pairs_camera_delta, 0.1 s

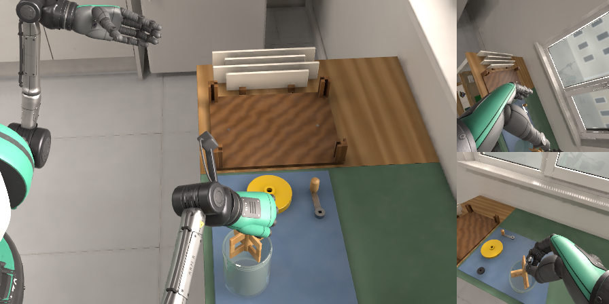R 37 115 1087, -11 30 95, 99 -1 12, 1, tips 16 39 124, 24 59 125, 6 50 123, -10 43 56, -22 42 51. L -185 -244 1203, 78 49 -38, -56 28 -78, 96, tips 15 12 123, 21 -106 124, 4 -106 125, -13 -107 122, -28 -104 102. Base. Camera 1146, -1 -67 -74

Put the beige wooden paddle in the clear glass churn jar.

R: position x=+0 y=+4 z=+5 rotation rx=+0.0 ry=+0.1 rz=+0.0 grip=-1 thumb thumb_x=+4 thumb_y=+10 thumb_z=-3 index index_x=-2 index_y=-9 index_z=-3 middle middle_x=+0 middle_y=-1 middle_z=+0 ring ring_x=+0 ring_y=-1 ring_z=+0 little little_x=+1 little_y=+0 little_z=+0 | L: position x=+0 y=+0 z=+0 | base forward=+0 left=+0 turn_left=+0.0
